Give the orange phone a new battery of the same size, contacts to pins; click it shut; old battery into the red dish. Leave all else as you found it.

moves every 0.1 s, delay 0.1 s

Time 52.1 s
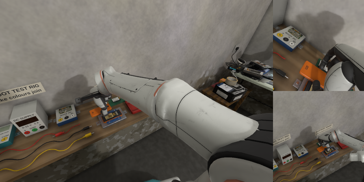C538 R449625365500600499444501583023t524537655i523600657m509564589r486561580l469559572e535536263

R467525502500497502500
R482525501500498502500
R493519501
R498514500t500508497i501492497
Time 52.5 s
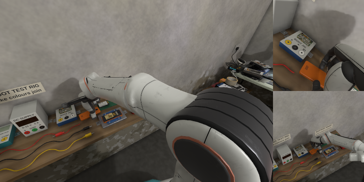C538 R435635366500600498440502580023t524537655i524600657m509564589r486561580l469559572e526537273

R501507500t500503499i500497499
Rt500499500i500501500
Rt500499500i500502500
Rt500498500i500503501
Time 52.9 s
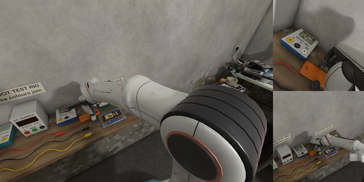C538 R434639366499600499440501580024t524537655i524600656m509564589r486561580l469559572e525537274

Rt500497500i500502502
Rt500496500i500500499m500498507r500499502l501498505
Ri500499499m500499508r500497509l500498504
Rm500500508r500498506l501498508
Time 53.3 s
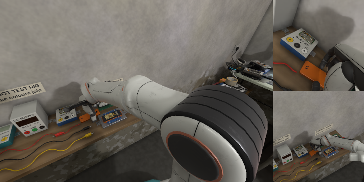C538 R434639366499600499440501580028t524534655i524602657m509563591r486560580l469558574e525537274

Rm500500508
Rt499499500m500499507r500500503l500500504
Rm500499505l500500503
Rr500500503
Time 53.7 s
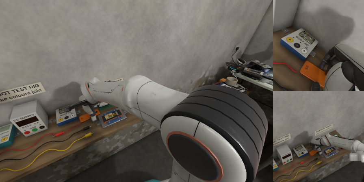C538 R434639366499600499440501580028t524532655i524601657m509562602r486558587l470556581e525537274

R501498500r500500503
R501493500r500500503l501499501
R502487499t500502500i500497500m500500501r500499503l501499501
R509480498t501505499i500498499m499500500
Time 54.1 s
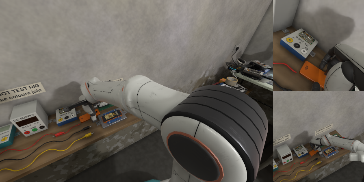C538 R434638366499600498440501580029t523532655i524601657m509562605r486558592l469556584e525537274

R518476497500501500500t500502500i500499500
R533479495500503500500
R545485493501504499500t500499500
R550494493501505499500i500499500m501500501
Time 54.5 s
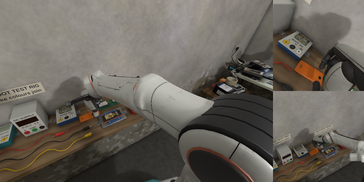C538 R441629365499600499442500581025t523535655i524600656m508562605r486557593l470555584e531536267

R547501494500505499500
R537506495500503498500
R526506496500502498500
R513504498
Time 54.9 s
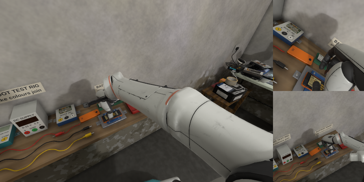C538 R460629363499600500447499585025t524534655i524599656m509562606r486557593l470555584e539537255

hold
R501500500
hold
R500500500t500501500
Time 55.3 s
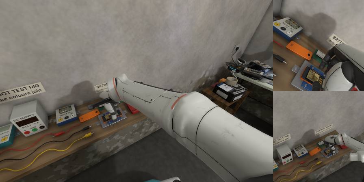C538 R464630362500600500448500585025t524534655i524599656m509562606r486557593l470555584e540538254

R500506500t500503499i500497499m500500499r500500499
R500512500t500502500i500498500r500500501
R500513500t500503500i500498500r500500499
R500510500t500500501i500500501r500500501
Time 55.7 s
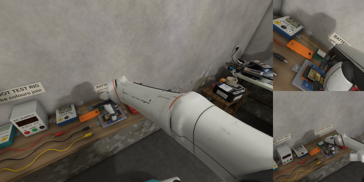C538 R464632362500600500448500585022t524536654i524597656m509562605r486557593l470555584e540538255

R500506499m500500501
Rt500499500
hold
R501499500t500503500i500497500
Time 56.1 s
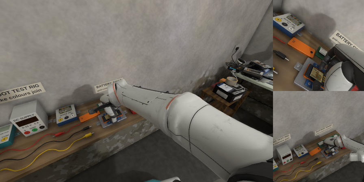C538 R463635362500600500448500585022t524536655i524597657m509562606r486557594l470555584e539537255

Rt501505500i501494500
Rt501505500
Ri501494500
Ri500494500
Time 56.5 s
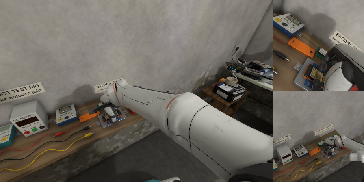C538 R463635362500600500448500585014t524541655i525592657m509562606r486557594l470555584e539537255

R501500500t500502500i500500499
Rt500500499i501497498m500500499r500500499
Rt500502498i501495497m500500496r500501496l500501497
Rm500499495r500500496l501500496
Rt500504499i501493498m500500495r500500496l501501496
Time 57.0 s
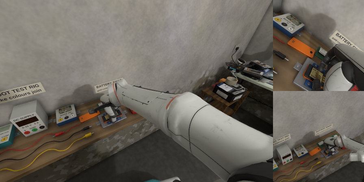C538 R463635362500600500448500585014t524541654i525590657m509562604r486557592l470556583e539537255

Rt500505499i501492498m500500495r500500496l501501496
Rt500506498m500500495r500500496
Ri501492497m500500496r500501496l500501497
R501499499m500500496r500501496l500501497
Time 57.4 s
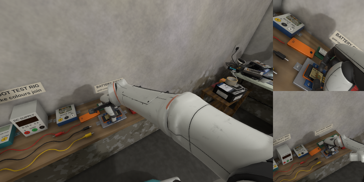C538 R463635362500600500448500585013t524541655i525590657m509561596r486557586l470557578e539537255

R501494499m500500496r499501496l500501497
R502488500m500500496r499501496l500501497
R507482503501500498500
R513481508502500495500m500502498r500502498l500501498
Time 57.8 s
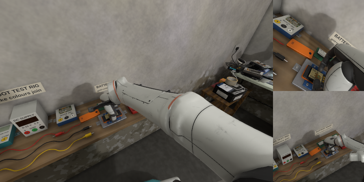C538 R464632362500600500448500585014t524541655i525590657m509562591r486558581l469559574e540537255

R522484515505501492500
R531487521507502489500
R535493523507502487500m500501499r499502499
R536498524507501486500
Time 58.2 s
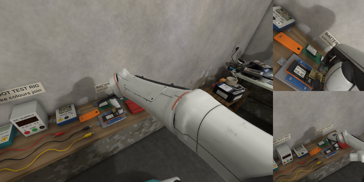C538 R475626370513599508449500586015t524541655i525589657m509563590r486560580l469559572e540538253

R537502525508501485500
R536502525508502485500
R534505523508502486500
R531507521507501488500
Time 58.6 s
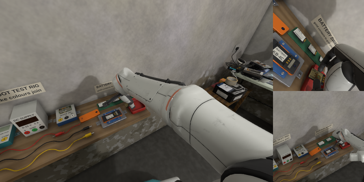C538 R492626382533593517452501588015t524541655i525589657m509564589r485561580l469559572e538537255

R524509515505501491500
R516508510504500494500
R508505505503500496500
hold
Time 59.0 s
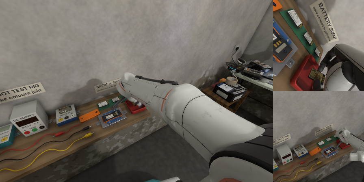C538 R501629388543587523452500588015t524541655i525589657m509564589r485561580l469559572e536537258

hold
hold
hold
R500504499500500501500
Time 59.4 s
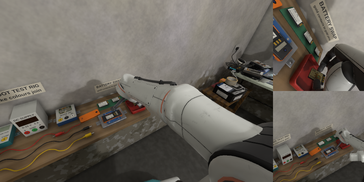C538 R501629388544587524453500588015t524541655i525589657m509564589r485561580l469559572e536537259

R499509499499500502500
R499511499499499502500
R499510499499499502500t501505498i501494498
R499506499t500502499i500498499
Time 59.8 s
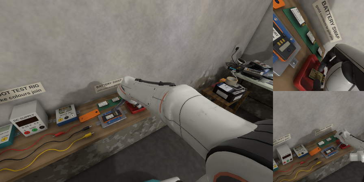C538 R500633388542588523452500588015t524541655i525589657m509564589r485561580l469559572e535537259

Rt500499500i500501500
Rt500498500i500502500
Rt500497500i500503500
Rt499496500i499506500m500499505r500499502l500499502
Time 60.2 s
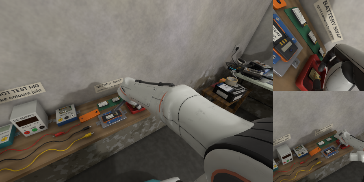C538 R500634388541588523452500588017t524539655i525591657m509564589r485561580l469559572e535537260

Rt499499500i499504499m500499508r500500505l501497507
Rm500499508r500498506l501498505
Rt500501500m500500508r501495506l502497505
Rm500499507r500497506l501498504
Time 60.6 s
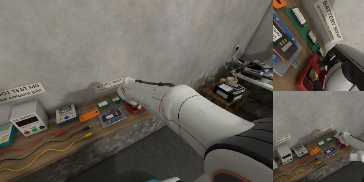C538 R500634388541588523452500588020t523538655i524595656m509563598r486559586l469557578e535537260

Rm500499506r500498505l501498504
hold
Rr500500503l501500502
hold
Rr500501502l500501501
R501498500l500501501
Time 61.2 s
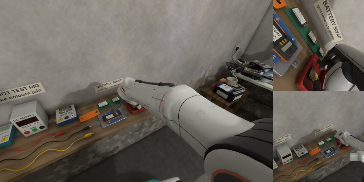C538 R500634388541588523452500588020t524538655i524595656m509562605r486557593l470554584e535537260

R501491500
R499484500t500498500i500501500
R491483503498500504500
R482487508496499507500t500499500i500501500
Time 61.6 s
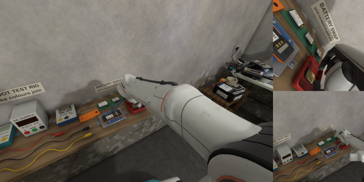C538 R500631388541588523452500588020t524537655i524596656m509562605r486557594l470555584e535537259

R474492512493499511500
R467495515492499514500
R464497516492498515500
R464499516492498515500
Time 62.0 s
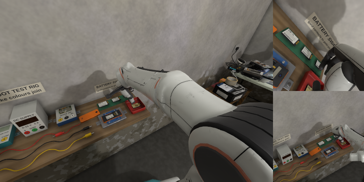C538 R486627393525596513450501587022t523536655i524597656m509562605r486557594l470555584e532536266

R466503515493499515500
R469506513494499514500
R476508510495499511500
R484507507497499508500
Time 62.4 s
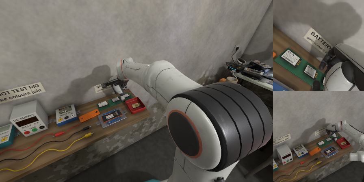C538 R470629398506600502448501585022t523536655i524597656m509562605r486557594l470555584e527537278

R492504503499500505500
hold
R501500499
hold
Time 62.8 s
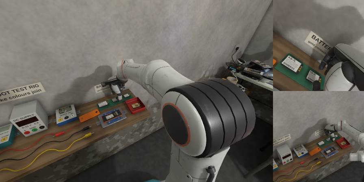C538 R467631399501600500448500585022t523536655i524597656m509562605r486557594l470555584e526538282

R501501500
R501506499
R501512499
R501513499
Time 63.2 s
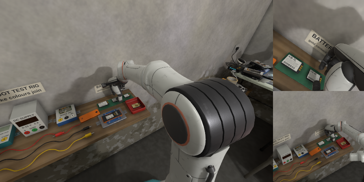C538 R467632399500600500448500585022t523536655i524597656m509562605r486557594l470555584e526538282

R501511499
R501506499
R501501499
hold
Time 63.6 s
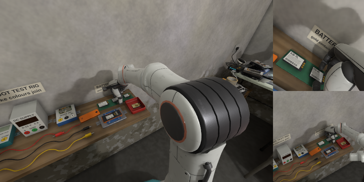C538 R467637399500600500448500585022t523536655i524597656m509562605r486557594l470555584e525538283

Rt501504500i500497500
Rt501506500i501495500
Ri501495500
Ri500495500
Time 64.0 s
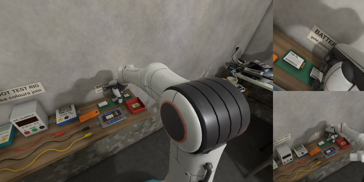C538 R467637399500600500448500585015t524541655i525593656m509562605r486557594l470555584e525538283

Ri500495500
Rt500498499i500499499
Rt500501498i501497498m500500498r500500498l501501498
Rm500500496r500500496l501501497
Rt500504499i500495499m500500495r500500496l501500496
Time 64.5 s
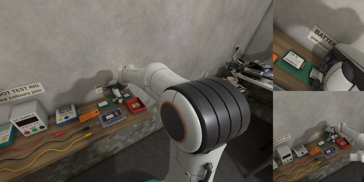C538 R467637399500600500448500585014t524540654i525590656m509562604r486557593l470555584e525538283

Rt500505499i500495499m500500495r500500496l500500496
Ri501494499m500500496r500500496l500501497
Rt501507498i501493498m500500496r500501496l501501497
Rt501508498i501493497m500500496r500501496l501501497
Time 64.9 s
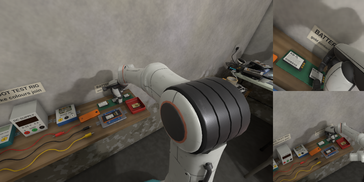C538 R467637399500600500448500585014t524540654i525589657m509562598r486557588l470556579e525538283

R501499499m500500496r500501496l500501497
R501494499m500500496r499501496l500501497
R500488498
R500482492m500501497r500501497l500501498
